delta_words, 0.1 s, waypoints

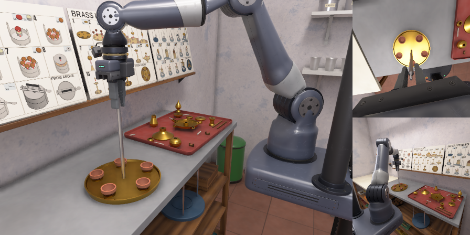R -162 174 660, 0 100 -1, 39 1 92, 20. Base. Camera 427, 0 31 95, 100 0 0

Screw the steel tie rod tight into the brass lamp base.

R near 1 ccw 17 close 20 B500499500
